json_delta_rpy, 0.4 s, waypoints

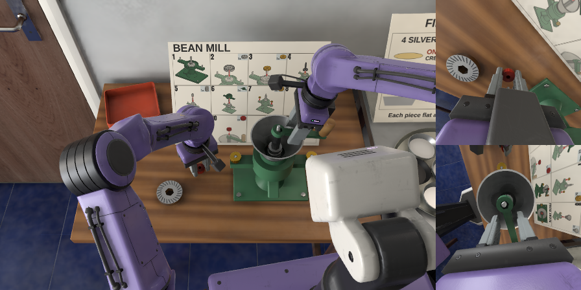R 442 -71 240, 4 22 -98, 98 -18 0, 38. L 501 151 36, 0 0 -100, 33 -95 0, 27. Base. Camera -34 160 979, 54 -6 -84, -16 -99 -3

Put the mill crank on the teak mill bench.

{"right": {"position": {"x": -0.2, "y": -1.3, "z": 0.0}, "grip": 0.00}, "left": {"position": {"x": -0.3, "y": -1.3, "z": -21.2}, "rotation": {"roll": 0.2, "pitch": -0.1, "yaw": -0.4}, "grip": 0.46}}
